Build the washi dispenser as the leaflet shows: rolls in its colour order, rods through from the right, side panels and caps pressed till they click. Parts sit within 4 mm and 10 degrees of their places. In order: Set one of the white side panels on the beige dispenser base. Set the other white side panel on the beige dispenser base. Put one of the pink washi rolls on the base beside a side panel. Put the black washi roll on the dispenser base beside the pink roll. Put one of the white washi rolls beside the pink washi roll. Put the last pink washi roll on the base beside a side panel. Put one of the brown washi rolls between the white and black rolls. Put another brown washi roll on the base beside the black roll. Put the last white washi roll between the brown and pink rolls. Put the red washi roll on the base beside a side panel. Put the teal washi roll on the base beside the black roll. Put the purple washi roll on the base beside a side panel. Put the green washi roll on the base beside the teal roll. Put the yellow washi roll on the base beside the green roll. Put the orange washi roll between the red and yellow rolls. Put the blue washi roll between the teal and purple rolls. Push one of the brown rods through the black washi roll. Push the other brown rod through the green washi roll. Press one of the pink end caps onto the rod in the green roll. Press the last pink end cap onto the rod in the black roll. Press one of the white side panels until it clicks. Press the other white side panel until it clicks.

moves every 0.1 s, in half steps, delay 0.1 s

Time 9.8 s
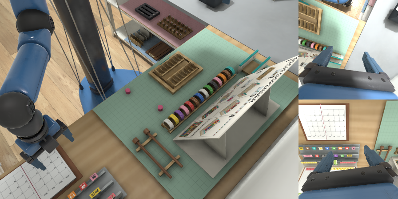C557 R424657311500600500562500579094e411607389 L578643468500600500562500579094e510609502

hold
B502502497
B508507491
B515514483
B522520475
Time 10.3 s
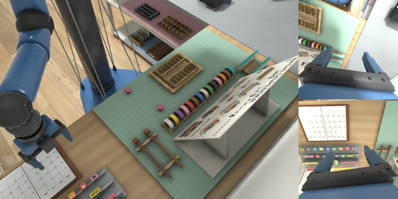C557 R423657311500600500563500577094e412607390 L579642465500600500563500578094e512609501

B527524470
B529526468
R504500500 B528526467
B525523470
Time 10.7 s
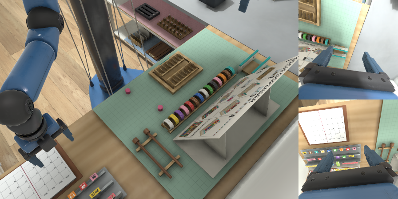C557 R424657312500600500570500571094e418607391 L594644451500600500570500571094e527609494

B521519476
B514513483
B506506491
hold
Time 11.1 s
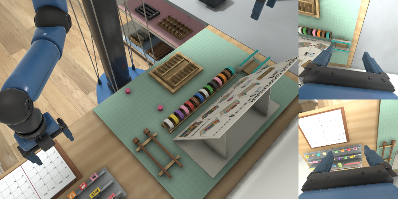C557 R423657313500600500575500566094e423607393 L601644440500600500575500567094e540609487

hold
R496502502 L496500502
R500512500e500514500 L500512500e500514500
R504528500e500532500 L504532500e500530500
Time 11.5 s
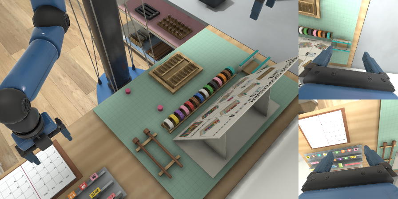C557 R421658314500600500575500566094e423608393 L600644441500600500575500567094e540610486

R504544500e500542500 L504546500e500542500
R502552498e500542500 L502552500e498544502
R498550500e500542500 L498548500e498542500
R496540500e500540500 L496540500e500540500
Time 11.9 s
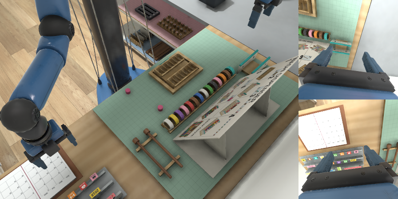C557 R422669313500600500575500567094e423617393 L601655440500600500575500567094e540619487

R498536502e500540500 L498536500e500540500
R500532502e500540500 L500534500e502540500
R502524502e500536500 L500524500e504534498
hold
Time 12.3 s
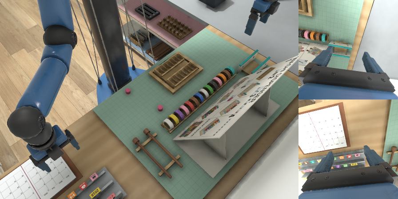C557 R422675314500600500575500566094e423624393 L601662440500600500575500567094e540626486

R500500498
hold
hold
L500500502
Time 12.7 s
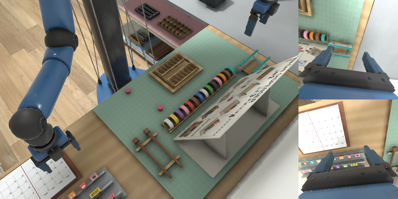C557 R422676313500600500575500566094e423626393 L601662440500600500575500567094e540628486

R504500506500496500460 L502502500500504500460
R519502517500484500500 L502506498500516500460
R534504525500474500500 L500508496500526500460
R540504531500468500500 L498512494500534500460
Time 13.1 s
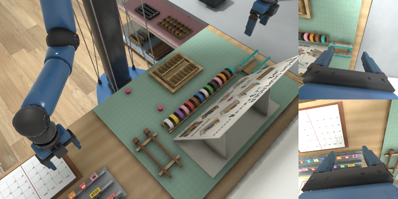C557 R425676316500600500569500572077e423627395 L601663440500600500580500560080e540628486

R543506535500466500500 L499514492500536500460
R545506535500466500500 L499516492500536500468
R545506535500466500500 L499518490500536500500
R545506537500464500500 L499522488500536500500
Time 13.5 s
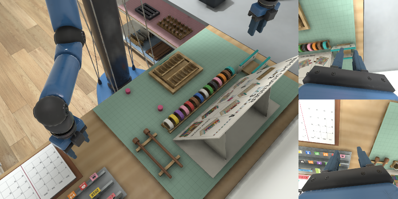C557 R434677323500600499548501588054e427631401 L600667438500600500593500537026e540628486

R545506537502464500500 L499524488500536500500
R545506535502464500500 L499524488500536500500
R545506535500466498500 L499524488500538500500
R543506535500466498500 L499526486498538500500
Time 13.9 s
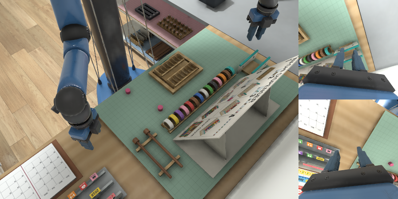C557 R444679331500600500523500597054e429633408 L600672436500600501600500509027e540628485

R543506535500464500500 L499526486498536500500
R545504535500464500500 L499524488500536498500
R545506537500466500500 L499524488500536498500
R545506535500466500500 L497526488500536500500
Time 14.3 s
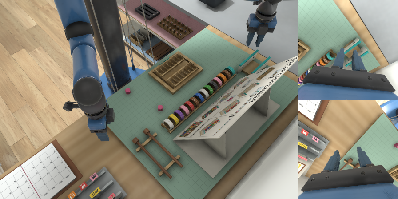C557 R454680339500600499496501600054e431636414 L600678433500600500598500481027e539627484

R543506535502464500500 L499524486500536500500
R545504535502464498500 L499524488500536500500
R545506535500466498500 L499522488500536500500
R543506535500466500500 L499518490498536500500
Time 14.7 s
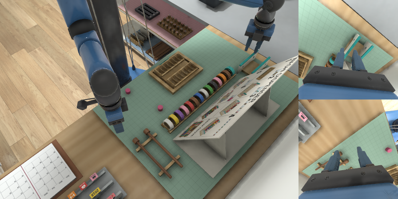C557 R464681346500600500469500595054e433637418 L600684430500600501589501454027e540627482

R545506535500464500500 L499514492498536500500
R545506537500464500500 L500512494500534498500
R543506535500466500500 L500516494500530500500
R538504531500470498500 L500524496500524500500
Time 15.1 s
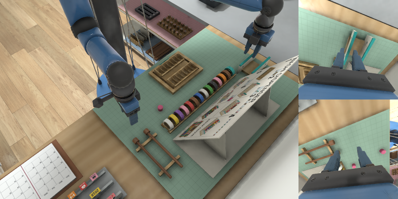C557 R474683354499600500444500583054e434638422 L600687428500600500574500432027e540626481

R530502522502478498500 L500532498500516500500
R515502511502488500500 L498540500
L498538500
L500520500
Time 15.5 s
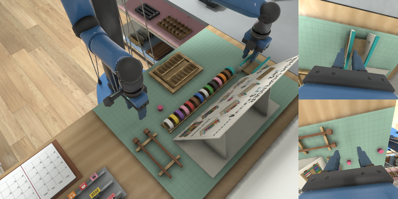C557 R479683358500600500433500574054e435638424 L600695428500600500567501425027e541625480

hold
L500498500
hold
L500500500500502500474
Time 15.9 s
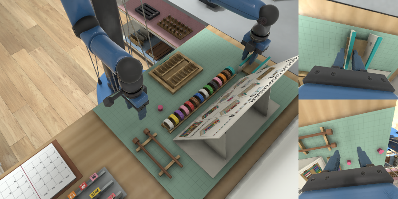C557 R479683358500600500433500575054e435638424 L600696428500600500567500426027e541625480

hold
hold
hold
hold
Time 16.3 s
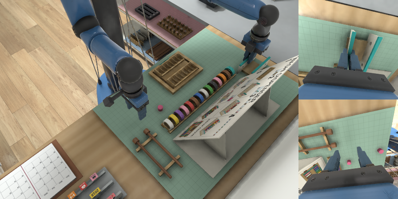C557 R479683358500600500433500575054e435638424 L600696427500600500566500425007e541625480

hold
L498488502500498500500
L498464502500496500500
L498448502500492498500
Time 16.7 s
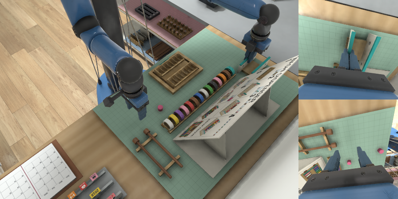C557 R479684358500600500433500575054e435638424 L600694427500600500567500426007e541625480

L498452502500484498500
L494464498500476498500
L486472495498472496500
L469476492498468496500
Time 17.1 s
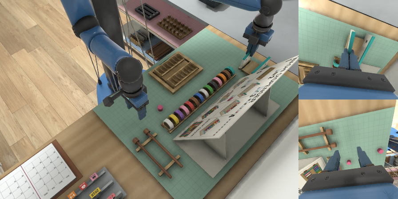C557 R479683358500600500433500575054e435638424 L599685427502600499577498436007e539627481

L447484490500466496500
L429490485500464496500
L412496483498464496500
L404498481498464496500
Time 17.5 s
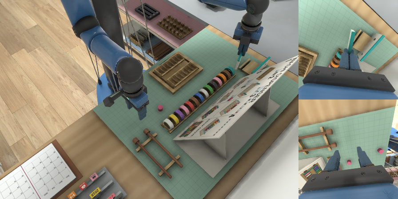C557 R479683358500600500433500575054e435638424 L584682424506600499592494462007e528632485

L402500481498464496500
L404500479498464496500
L404500479498464496500
L402500479498464496500
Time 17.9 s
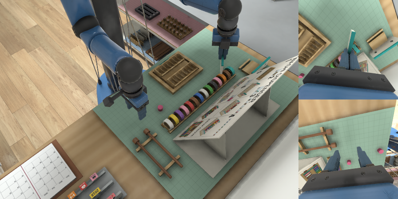C557 R479683358500600500433500575054e435638424 L565682420510599500598490485007e520635488

L402500479498464496500
L404500481498464496500
L404502481498464498500
L408502483498464498500
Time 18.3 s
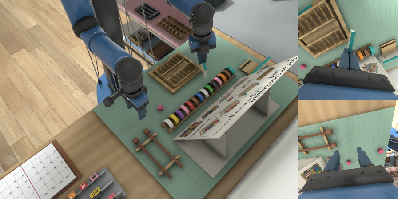C557 R479683358500600500433500575054e435638424 L543682416514599501598486512007e512637490

L414502482498464496500
L416504482498464496500
L421504484498464496500
L423506486498464496500
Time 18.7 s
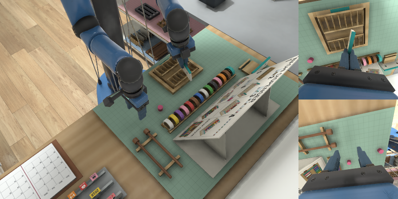C557 R479683358500600500433500575054e435638424 L522683411517598504589483542007e506636487

L423506486498464496500
L429508485498468498500
L443510488498474498500
L461516493498482498500
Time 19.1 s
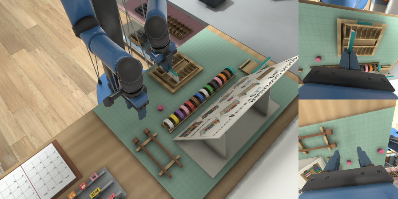C557 R479683358500600500433500575054e435638424 L508684408518598507577481561007e502635484

L480526496500490500500
L492530499500496502500
L498520500
L500508500
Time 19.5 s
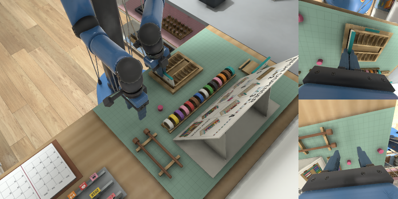C557 R479683358500600500433500575054e435638424 L504690408518598508573481566007e501635482

hold
hold
L500504500500498500500
L500510500
L500508498
